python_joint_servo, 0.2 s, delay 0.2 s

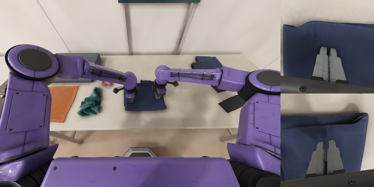R joints 105 35 66 103 -56 -87 -11, 486 -119 878, 1 -1 -100, -99 -17 0, 9. L joints 119 12 43 98 -44 -60 -11, 479 61 841, 0 1 -100, 100 0 0, 6. Torso joints 714. Base. Head 0 54. Camera 122 0 1420, 58 0 -81, 0 -100 0
right.servo_j([1.831, 0.610, 1.147, 1.792, -0.984, -1.514, -0.185])
right.gripper.move(0.009)
left.servo_j([2.076, 0.205, 0.746, 1.706, -0.766, -1.039, -0.197])
left.gripper.move(0.006)
torso.move(0.714)
base.move(0.000, 0.000, 0.000)
head.move(0.000, 0.951)

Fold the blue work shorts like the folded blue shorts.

right.servo_j([1.795, 0.620, 1.113, 1.813, -1.050, -1.432, -0.025])
right.gripper.move(0.012)
left.servo_j([2.076, 0.206, 0.746, 1.706, -0.765, -1.040, -0.198])
left.gripper.move(0.008)
torso.move(0.713)
head.move(0.000, 0.948)
